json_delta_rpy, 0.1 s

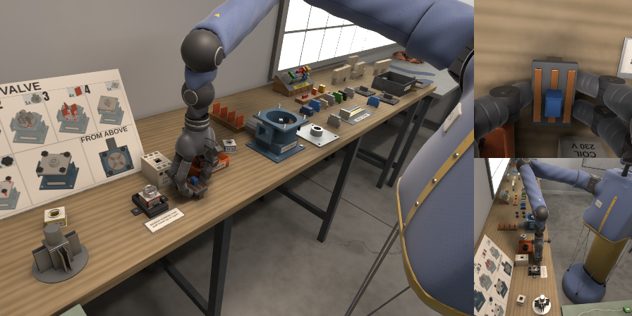R 664 -53 886, 1 0 -100, 42 91 1, 37, tips 0 -30 176, 15 29 178, -15 29 178. Base. Camera 364 575 1424, 24 -81 -54, -93 -34 10

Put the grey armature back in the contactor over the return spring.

{"arm": {"position": {"x": 1.3, "y": 2.1, "z": 13.0}, "grip": 0.15, "thumb": {"thumb_x": 0.0, "thumb_y": 1.0, "thumb_z": 0.1}}}
